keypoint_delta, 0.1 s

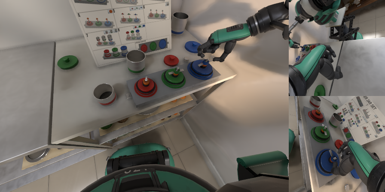R 277 269 337, -2 100 -1, -93 -2 35, 21, tips 17 22 107, 17 71 108, 6 44 66, -10 40 58, -21 40 53. L -427 240 142, 1 100 1, -88 0 47, 21, tips 16 -22 106, 17 -73 108, 6 -44 74, -9 -40 66, -21 -39 59. Base. Camera 351, 3 87 49, 100 -4 0

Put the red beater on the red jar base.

R499478503506500499498500502t500500500i500501500m500500506r500500504l501499503 L500500500496500502504500498t500501500i500500499m500500500l500500500 B500500500
